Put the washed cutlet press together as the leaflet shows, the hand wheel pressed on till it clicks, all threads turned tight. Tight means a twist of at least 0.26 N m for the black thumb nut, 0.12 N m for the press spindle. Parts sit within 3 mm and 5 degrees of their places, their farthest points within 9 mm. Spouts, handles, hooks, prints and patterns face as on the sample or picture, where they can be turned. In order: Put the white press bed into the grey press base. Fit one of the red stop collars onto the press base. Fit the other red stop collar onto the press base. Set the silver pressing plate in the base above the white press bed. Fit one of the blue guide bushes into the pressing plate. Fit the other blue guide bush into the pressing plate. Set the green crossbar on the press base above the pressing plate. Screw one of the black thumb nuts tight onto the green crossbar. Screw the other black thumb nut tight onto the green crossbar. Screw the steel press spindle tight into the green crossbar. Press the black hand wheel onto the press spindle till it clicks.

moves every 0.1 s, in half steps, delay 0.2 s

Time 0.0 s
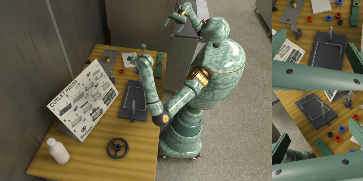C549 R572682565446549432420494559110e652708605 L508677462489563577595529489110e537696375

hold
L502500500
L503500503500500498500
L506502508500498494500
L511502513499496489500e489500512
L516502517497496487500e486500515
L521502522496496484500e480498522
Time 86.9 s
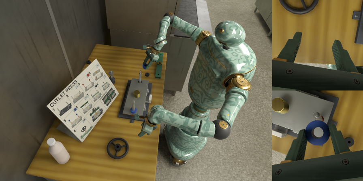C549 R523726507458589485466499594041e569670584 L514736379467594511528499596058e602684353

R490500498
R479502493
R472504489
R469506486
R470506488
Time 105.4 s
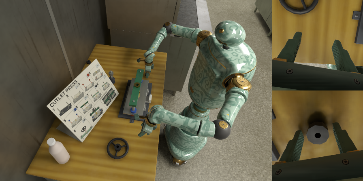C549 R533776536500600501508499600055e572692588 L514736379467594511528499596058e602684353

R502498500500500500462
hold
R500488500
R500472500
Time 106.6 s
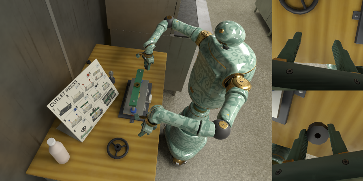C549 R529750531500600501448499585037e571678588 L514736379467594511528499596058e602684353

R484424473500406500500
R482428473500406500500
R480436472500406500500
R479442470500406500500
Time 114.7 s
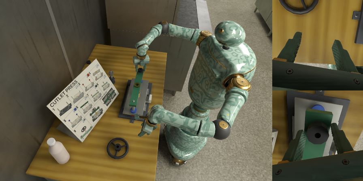C549 R515734504500600501596500529048e557677563 L514736379467594511528499596058e602684353

R501500502500396500500
R502498500500396500500
R500498500500394502500
R500500500500394502500
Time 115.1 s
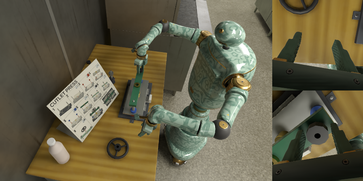C549 R515735504500600501547499588048e557674563 L514736379467594511528499596058e602684353

R502500500500394500500
R502498500500396500500
R500498500500396500500
R502500500500394500500
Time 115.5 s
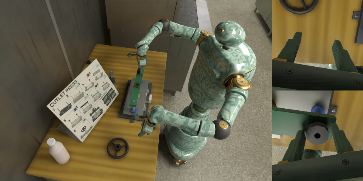C549 R515735504500600501481499598048e557671563 L514736379467594511528499596058e602684353

R500498500500396502500
R502498500500394502500
R502500499500394500500
R500500498500396500500
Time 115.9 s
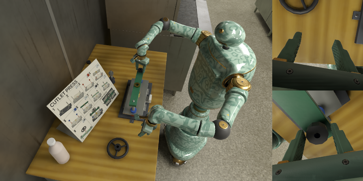C549 R515734504499600501412499548048e557669562 L514736379467594511528499596058e602684353

R500498500500394500500
R500498502500394500500
R502500500500396500500
R502500500500396500500
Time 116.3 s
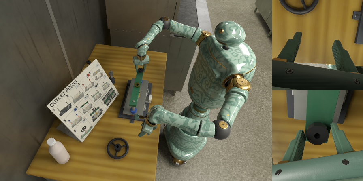C549 R515734504500600501404500472048e557667561 L514736379467594511528499596058e602684353

R502498500500396500500
R500498500500396500500
R500498500500404500500
R502500500500422500500
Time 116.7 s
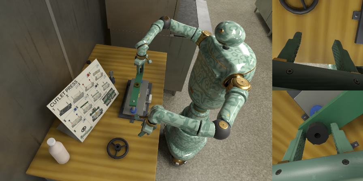C549 R515734504500600501451501413048e557666561 L514736379467594511528499596058e602684353

R502500500500452500500
hold
hold
R500498500500502500460
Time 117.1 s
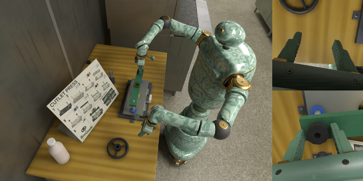C549 R515735504500600501495501400048e558665560 L514736379467594511528499596058e602684353

R500498500500500500460
R502498500500500500463
hold
R502498500500506500500
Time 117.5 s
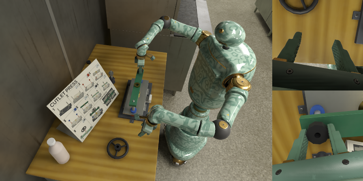C549 R515734504500600501496501400036e558665560 L514736379467594511528499596058e602684353

R502498500500532500500
R502498500500562500500
R502500500500586500500
R502500500500600500500
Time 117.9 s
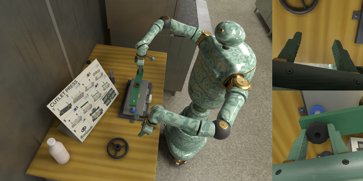C549 R515734504500600501480501402036e558665560 L514736379467594511528499596058e602684353

R502500499500604500500
R500500498500604500500
R500500498500604500500
R500500500500606500500
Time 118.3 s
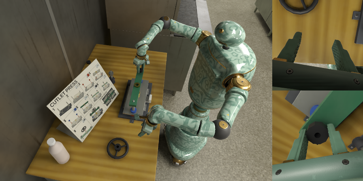C549 R515734504500600501426501433036e557666561 L514736379467594511528499596058e602684353

R500500500500606500500
R500500500500604500500
R500500498500604500500
R500500498500604500500
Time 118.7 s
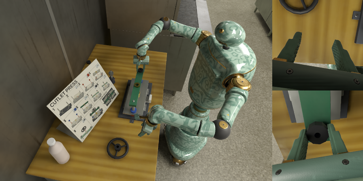C549 R515735504500600501400500504036e557668562 L514736379467594511528499596058e602684353

R500500500500604500500
R500500500498604500500
R500500500498606500500
R500500500500606500500
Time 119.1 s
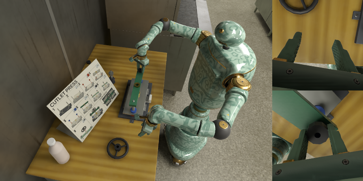C549 R515735504499600501438499578036e557670562 L514736379467594511528499596058e602684353

R500500500498604500500
R500500500498604500500
R500500500498604500500
R500500500498606500500
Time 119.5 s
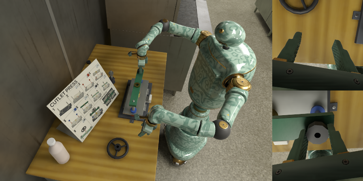C549 R515735504499600501501499600036e557672563 L514736379467594511528499596058e602684353

R500500500498604500500
R500500500500604500500
R500500502500606500500
R500500502498606500500
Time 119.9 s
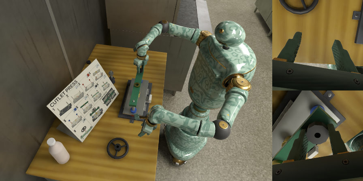C549 R515735504500600502577499564036e557675563 L514736379467594511528499596058e602684353

R500500502500604500500
R500500502500604500500e500508500
R500500502500604500500
R500500502500602500500
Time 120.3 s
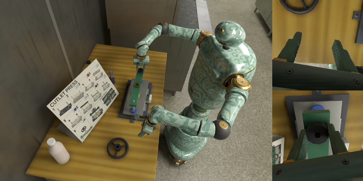C549 R515735504500600501600500491036e556678563 L514736379467594511528499596058e602684353

R501500502500596500500
R501500502500580500500
R501500502500546500500
hold
